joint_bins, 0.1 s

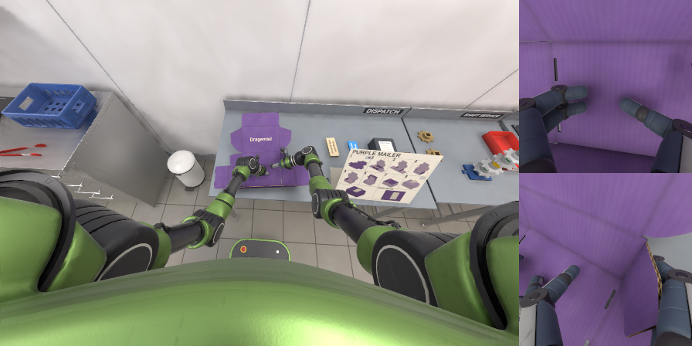R joints 0 25 42 58 -81 18, 627 -63 39, 46 45 -77, 65 -76 -6, 75, tips 0 -47 146, 12 48 146, -12 43 147. L joints -17 10 69 30 -59 93, 545 59 8, 24 16 -96, 5 -99 -15, 40, tips 0 27 128, 12 -30 130, -12 -31 131. Torso joints 759. Base. Camera 93 5 944, 44 3 -90, 7 -100 0

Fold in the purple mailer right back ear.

130 127 128 128 122 119 149 128 128 128 128 127 128 128 130 128 128 128 128 128 128 128 117 128 129 128 128 128 128 128 128 128 128 128 128 128
